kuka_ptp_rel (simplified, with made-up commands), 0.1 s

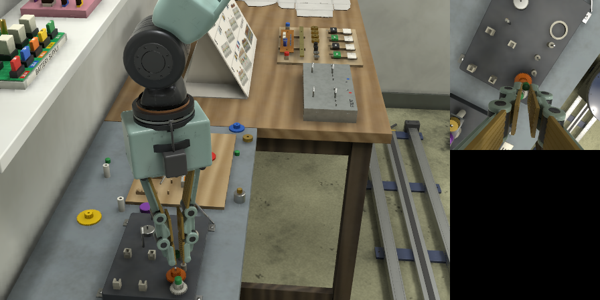R joints -8 32 112 6 38 70, 702 116 91, -4 6 -100, -92 -39 2, 11. Torso joints 28. Base. Camera 542 870 759, 9 -84 -53, -99 -10 0

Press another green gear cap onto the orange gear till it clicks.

PTP_REL {A1 -0.07, A2 0.26, A3 0.07, A4 0.04, A5 -0.33, A6 0.01}
GRIP(0.5)
